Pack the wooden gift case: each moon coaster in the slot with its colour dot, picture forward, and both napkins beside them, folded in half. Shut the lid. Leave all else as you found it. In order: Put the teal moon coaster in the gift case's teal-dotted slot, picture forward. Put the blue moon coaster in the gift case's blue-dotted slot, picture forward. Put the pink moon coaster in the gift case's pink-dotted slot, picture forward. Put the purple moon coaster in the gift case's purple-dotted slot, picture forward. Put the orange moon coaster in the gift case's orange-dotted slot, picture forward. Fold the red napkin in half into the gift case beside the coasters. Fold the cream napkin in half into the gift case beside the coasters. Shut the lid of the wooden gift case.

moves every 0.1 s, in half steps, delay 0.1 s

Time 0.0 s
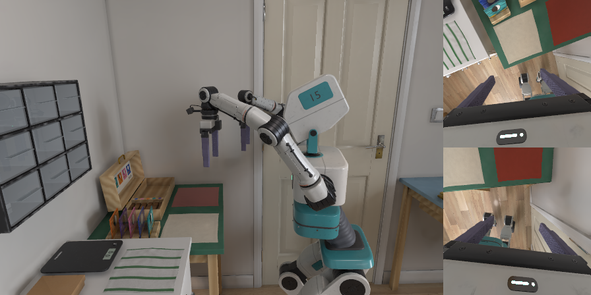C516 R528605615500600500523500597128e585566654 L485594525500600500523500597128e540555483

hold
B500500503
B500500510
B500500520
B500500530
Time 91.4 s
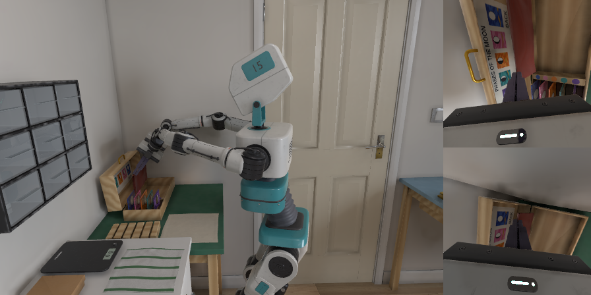C516 R380633651443582508582557503002e494573642 L381633601438579506579562503002e457575530

R503552504 L500552504
R503552504498500499500 L503554504
R511552501499500497500 L510552503501500498500
R520546501500500496500 L519548503501500494500
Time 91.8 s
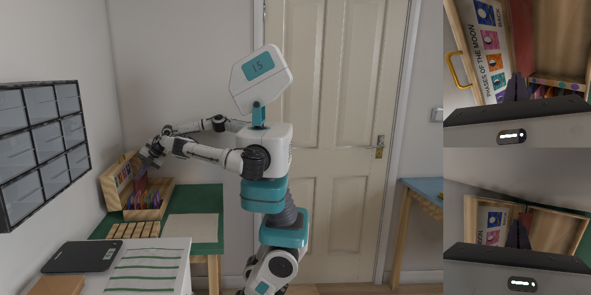C516 R381643652443582508582557503002e494578644 L381643601438579506579562503002e456581531

R533540501500502491500 L533540501499502488500
R542532501500502487500 L542532501499502484500
R545530500499500484500 L546532499500500482500
R545532500500500482500 L545532500500500482500
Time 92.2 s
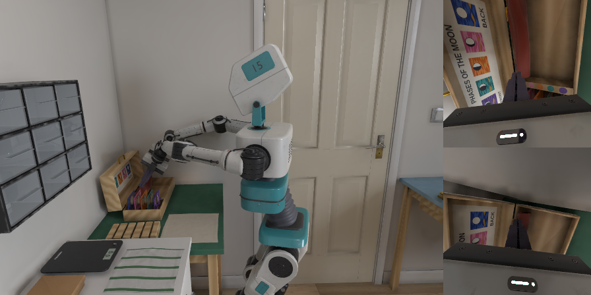C516 R388652652448585509586552502002e496578647 L388652602445583506583555502002e456584530

R545536500500500482500 L543534499500500482500e498504499
R543536499500502482500 L541536499501500480500
R540536500500502482500 L540536500501500480500
R536538500502500483500 L538538501500502482500
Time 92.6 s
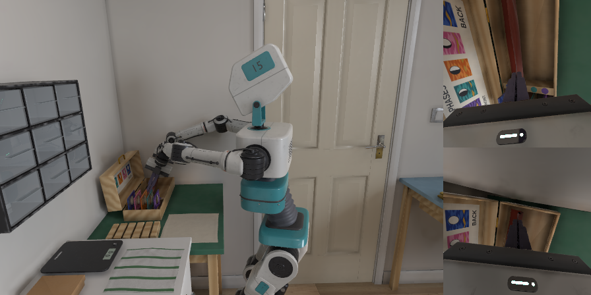C516 R397659652460591509591540502002e497579649 L397659602456590507590544502002e455586529

R531538500501500485500 L533538501499502484500
R530536499501502485500 L527536500499500484500
R525536499500502487500 L525536499499500484500
R521534499502500487500 L522534500500500487500
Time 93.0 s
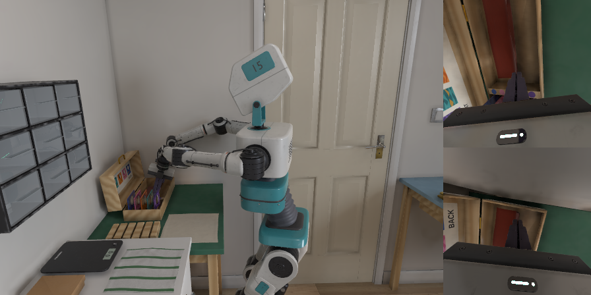C516 R404667652471595510596529501002e496582648 L404667602468595507595532501002e455590529

R518530500501500489500 L520532501501500489500
R515526501500500491500 L515526501500500491500
R509516500500500496500 L509516500
hold
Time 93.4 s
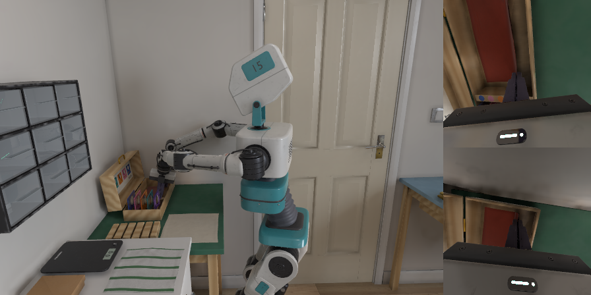C516 R408674652479597510598521501002e495586646 L408674602477597507597523501002e457595531

hold
hold
R500500500500500500512 L500500500500500500512
hold
hold
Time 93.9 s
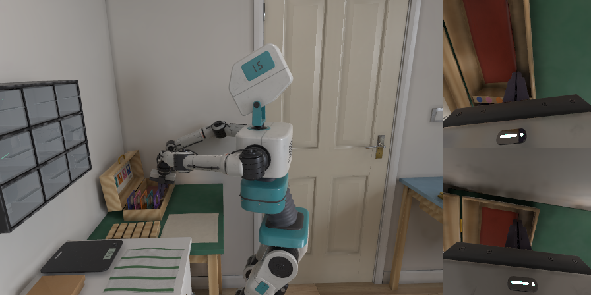C516 R409675652479597510598521501002e495586645 L409675602477597507597523501002e457595531

hold
hold
hold
hold
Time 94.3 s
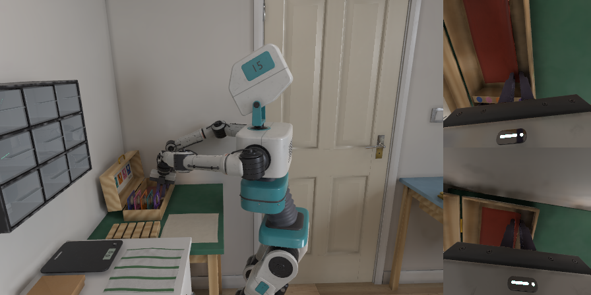C516 R409675652479597510598521501014e495586645 L409675602477597507597523501014e456595531

hold
R502480501504500497500 L500478500504502497500
R503456499506502496500 L502456501507502495500
R503438499509502496500 L503440499512502495500
R507432499511502492500 L507434499513502491500e478462455
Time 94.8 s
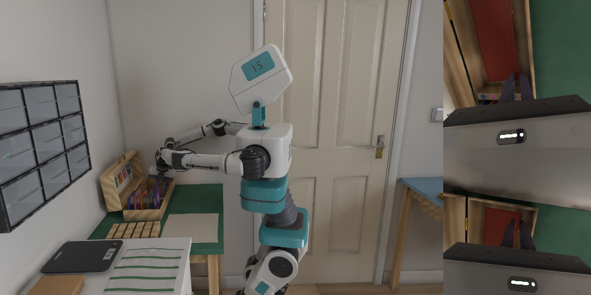C516 R409668652481597513598519501014e494583645 L409669602480597511598520501014e455593528

R516430495512500490500 L513428493514502489500
R528430485510502489500 L528430485514502487500
R549446469506502488500 L552446468510502485500
R570466450503502486500 L572466451505502485500
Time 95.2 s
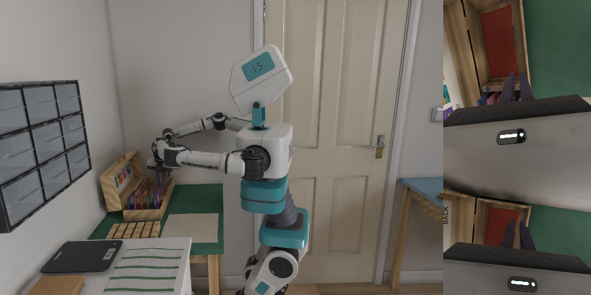C516 R414653650488597521599512501014e495574643 L414654600487597521599512502014e450585517

R581480438501502485500 L579480437501502485500e483482415
R579486428497502487500 L577488427497502487500
R571494417494500490500 L571496417495500488500
R562498408493500492500 L564498409493500492500
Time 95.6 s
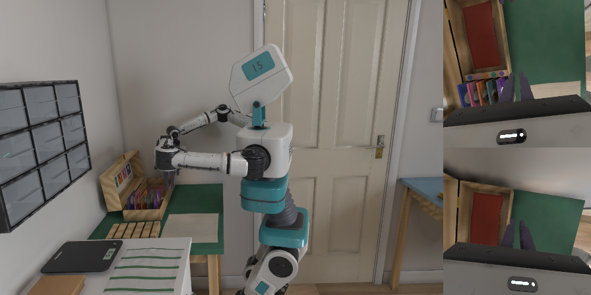C516 R430649635496598521600503501014e500563646 L430649585496598522600504500014e446581499

R554500399492502494500 L554500399489500495500
R547500394490502497500 L546504393488500496500e509488417
R542502391487500498500 L541506393488502496500e514486415
R539504392487500498500 L539506392489502499500
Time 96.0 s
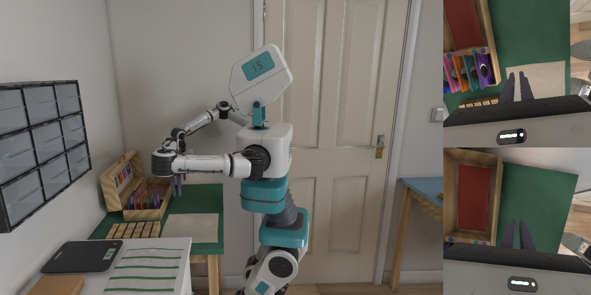C516 R442649613499599515600501500014e501558644 L441649563499599516600501501014e446580480

R539504392489500499500 L540506390487500498500
R539502392489500499500 L540504390487500498500
R539502392489500499500 L539504392487500498500
R541504393489500499500 L539506392489500499500
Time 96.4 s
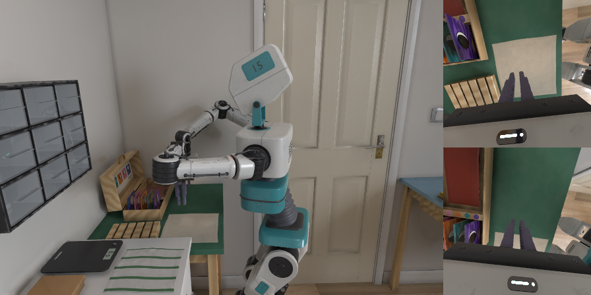C516 R450650590500600508600500500014e498557638 L450650540499600509600501500014e451579462

R539510397489500499500 L537512396489500499500
R536518404489500499500 L534520403489500499500
R526536432 L524538431492500498500e533512456
R515550463496500500500 L515552463495500497500
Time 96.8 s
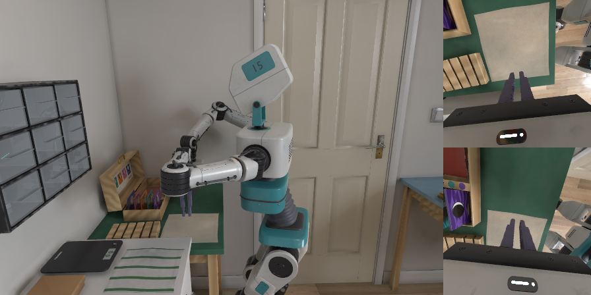C516 R458653568500600501600500500014e494557629 L458653519499600502600501500014e461581444

R505546485 L505548485
R499532497 L503534495
R500516500 L501516498
hold
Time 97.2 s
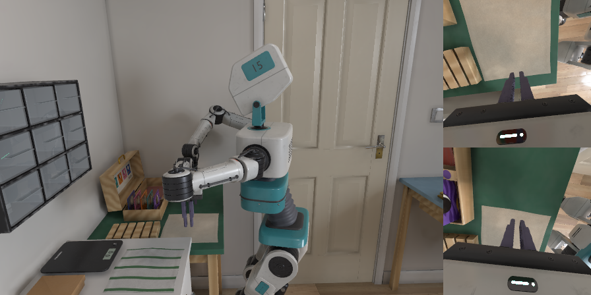C516 R459661565500600500600500500014e491562626 L459662516500600501600500500014e464584441

hold
R499500502
hold
hold
R499516497500500500513 L496516498499500502513
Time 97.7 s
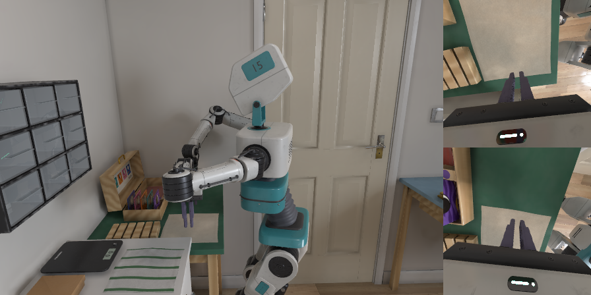C516 R459662565500600500600500500014e491562626 L459662516500600500600500500014e463585441

R497534496e493512487 L495532497499502502500
R497544496500502500500 L496540495
R498544495 L496540495
R497540496 L496540495
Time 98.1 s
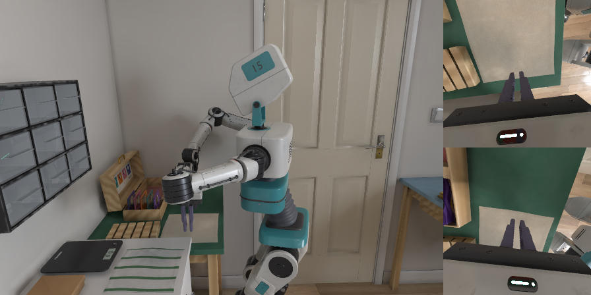C516 R459668565500600500600500499022e489565624 L458668515500600500600500499022e463587441

R497536496 L497536496500502500500
R500530500 L499530497
R500524500 L500522500
R498516499 L499514502
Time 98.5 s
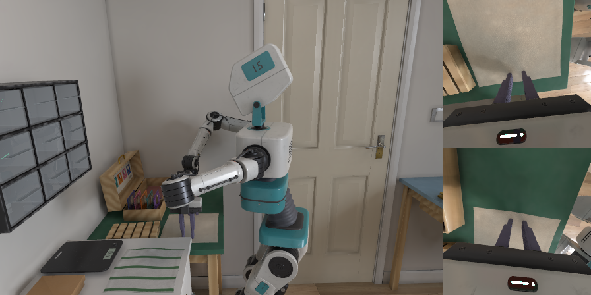C516 R459676564500600500600500499027e487570622 L458676514500600500600500498027e463590441

R500510500 L498510499
R500506500 L500506500
hold
hold
